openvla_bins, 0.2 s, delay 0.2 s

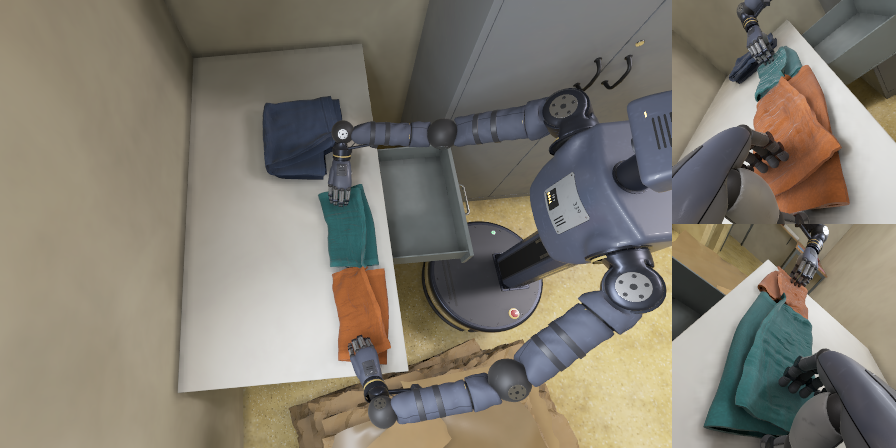R 29 -103 1312, -2 49 87, -3 87 -49, 57, tips 15 11 125, 21 82 126, 4 82 125, -13 84 122, -28 86 109. L 93 393 1136, -6 18 98, 24 96 -16, 61, tips 15 -9 125, 21 -85 126, 4 -85 126, -13 -85 121, -28 -87 110. Base. Camera 2025, -2 -33 -94

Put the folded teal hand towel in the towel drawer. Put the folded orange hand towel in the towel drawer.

128 129 128 128 128 128 151 128 128 128 128 128 128 128 128 128 128 128 128 128 128 128 128 128 128 128 128 128 165 128 128 128 128 128 128 128 128 128 128 128 128 128 128 128 128 128 128
